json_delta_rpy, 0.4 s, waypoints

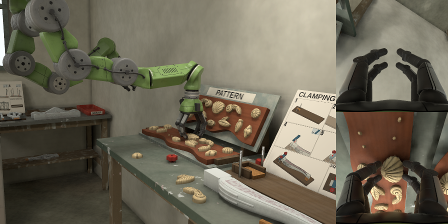R 632 -185 52, 0 0 -100, 100 -3 0, 45, tips 19 -30 146, 18 32 146, -18 33 147, -18 -34 146. L 586 299 205, 59 12 -80, -37 92 -13, 19, tips 19 17 147, 18 -18 147, -18 -18 147, -18 17 147. Base. Camera -111 -1268 371, 50 85 -17, 87 -50 2

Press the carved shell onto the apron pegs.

{"right": {"position": {"x": -0.3, "y": 0.1, "z": 13.5}, "grip": 0.42, "thumb": {"thumb_x": -1.0, "thumb_y": -4.7, "thumb_z": 0.0}, "index": {"index_x": 0.0, "index_y": 2.6, "index_z": 0.0}, "middle": {"middle_x": 0.0, "middle_y": 1.5, "middle_z": 0.0}, "ring": {"ring_x": 0.0, "ring_y": -1.4, "ring_z": 0.0}}, "left": {"position": {"x": -0.4, "y": 0.1, "z": 0.2}, "grip": 0.16, "thumb": {"thumb_x": 0.3, "thumb_y": 0.7, "thumb_z": 0.4}, "index": {"index_x": 0.0, "index_y": 0.3, "index_z": -0.1}, "middle": {"middle_x": 0.0, "middle_y": 0.4, "middle_z": -0.1}, "ring": {"ring_x": 0.0, "ring_y": -0.4, "ring_z": -0.1}}, "base": {"forward": 0.1, "left": 0.0, "turn_left": 0.0}}
